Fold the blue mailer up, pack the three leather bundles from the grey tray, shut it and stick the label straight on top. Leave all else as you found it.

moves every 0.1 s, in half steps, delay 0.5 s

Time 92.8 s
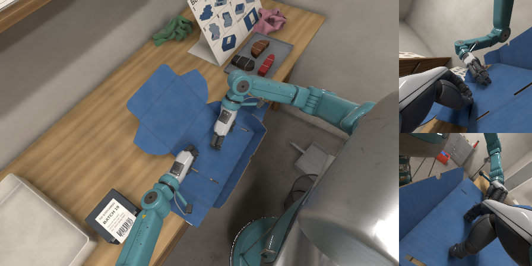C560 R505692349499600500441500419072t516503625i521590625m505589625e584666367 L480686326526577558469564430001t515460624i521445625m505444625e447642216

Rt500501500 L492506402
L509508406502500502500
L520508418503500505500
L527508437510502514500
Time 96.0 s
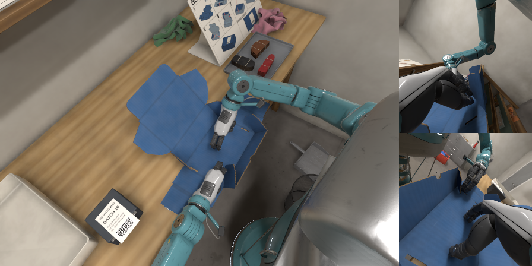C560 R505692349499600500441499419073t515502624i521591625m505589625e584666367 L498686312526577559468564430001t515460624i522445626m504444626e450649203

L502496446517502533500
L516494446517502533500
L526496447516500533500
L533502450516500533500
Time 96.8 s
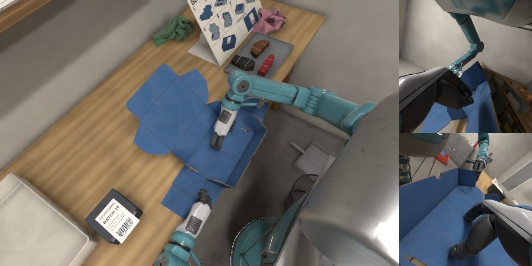C560 R505692349499600500441499419073t515502624i521590625m505589625e584666367 L486685290497568574442559443000t515460624i521445626m504445626e457645176

L524550489516500533500
L520568499516502533500
L518574503516502531500
L505556509511500524500
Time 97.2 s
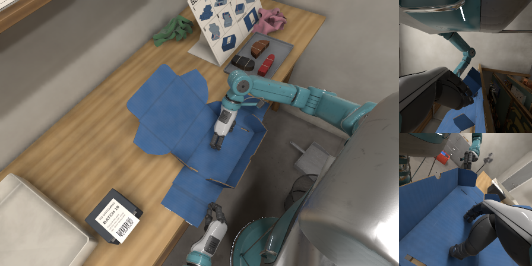C560 R505692349499600500441499419073t515502624i521590625m504589625e584666367 L494686282482555582429550451000t515460624i521445626m504445626e469652164

L490532515506500515500
L463516531503500507500
L445508545
L457502534
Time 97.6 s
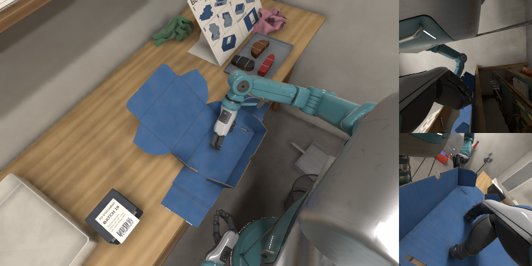C560 R505692349499600500441499419073t515502624i521590625m504589625e584666367 L498698281472539588418537457000t515460624i521445626m504445626e482663162

hold
Lm500501499
hold
L498498502t500503500i500498500m500498500
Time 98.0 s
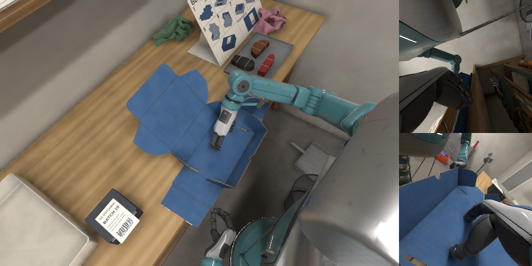C560 R505692349499600500441499419073t515502624i521590625m504589625e584666367 L492703286469534589415533458000t515460624i521445626m504445626e482667167

L496484501t500509500i500492500m500490500
L494466501t500514500i500487500m500485500
L493452503502504500500t500517500i500483500m500479499
L493446507503506496500t500518500i500482500m500476499
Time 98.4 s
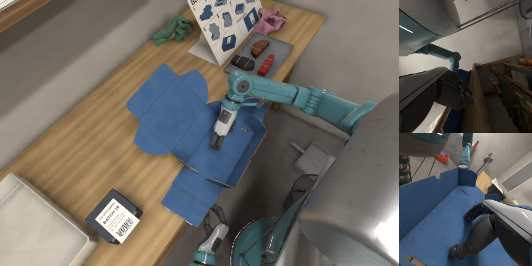C560 R505692349499600500441499419073t515502624i521590625m504589625e584666367 L490702288469534589415533458000t515460624i521445626m504446625e480667169

L490444515499508490500t500518500i500482500m500473498
L485448520494508483500t500516500i500485500m500473497
L479450519493506481500m499479497
L475450519494506483500
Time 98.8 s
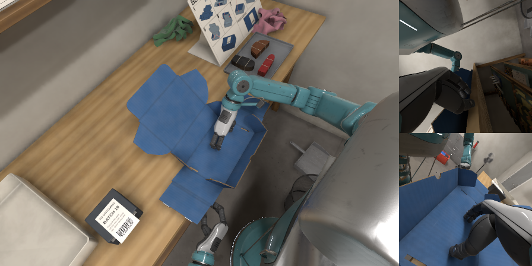C560 R505692349499600500441499419073t515502624i521590625m504589625e584666367 L489696288470534589415533459025t515473625i521433626m505433624e477664168

L473448520496506485500m498493500
L472448524496504487500
L473452531497504490500m499500502
L476454537499504492500m500503502
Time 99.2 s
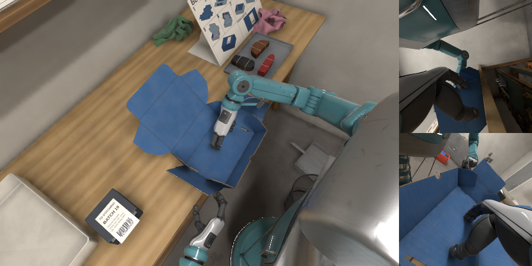C560 R505692349499600500441499419073t515502624i521590625m504589625e584666367 L487685290478539590417540462069t515492625i521413626m505403622e467656171

L480460544499504492500m500506503
L481466548497502493500m500508503
L484472552497500493500m500510502
L486478557497500495500m500510501
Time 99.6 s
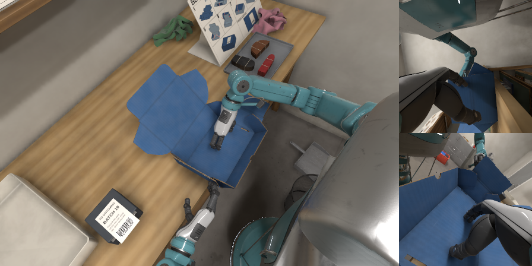C560 R505692349499600500441499419073t515502624i521590625m504589625e584666367 L482674295485543589419547464075t515494625i521412626m503397622e459648175

L489488561496498497500m500508501
L493496562496494501500m500503500
L498502558493492503500i500499500
L500508555491490505500m500498499
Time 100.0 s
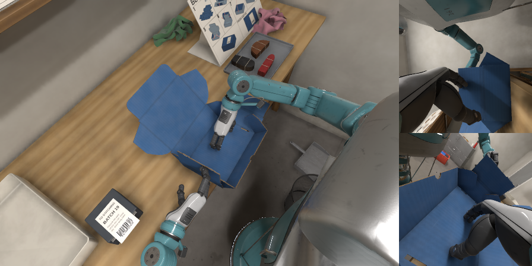C560 R505692349499600500441499419073t515502624i521590625m504589625e584666367 L478666304489544589421550465070t515495625i521412626m504407625e453644185

L503520547489486505500
L507532537487484506500
L506538527485482506500i500499500
L505538519483482508500
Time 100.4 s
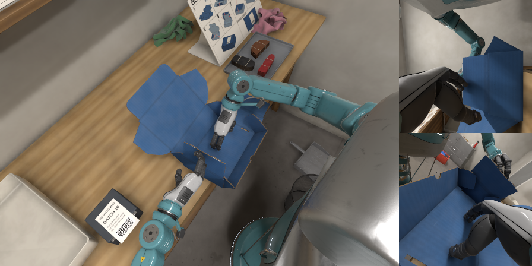C560 R505692349499600500441499419073t515502624i521590625m504589625e584666367 L477665316486547587422549461067t515494625i521413626m504413626e448642197

L505534509483482508500e493478537
L504528503485482508500i501501500e493476531
L502518500489488506500i501503500e495484521
Le499492510
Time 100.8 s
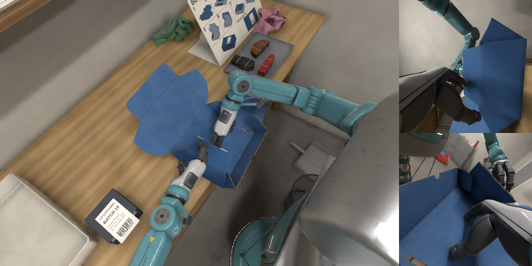C560 R505692349499600500441499419073t515502624i521590625m504589625e584666367 L478670324475554581425542449068t515494625i521411625m504412625e446640207

Li502505500
L498504502498500500500i502505500
Li502505500
hold
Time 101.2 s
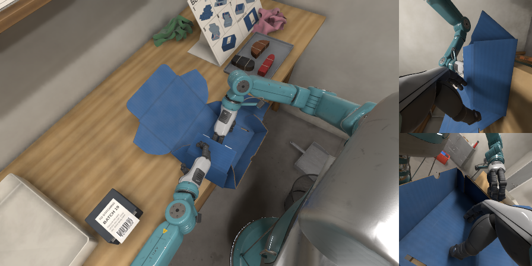C560 R505692349499600500441499419073t515502624i521590625m504589625e584667367 L478675324464559572430533437069t515494625i520408625m504412625e445637213

Li502505500
R504524503i499500500 Li502505501
R505500507t500497501i500504501m500505501
R508468511t500491501i500507501m500511501
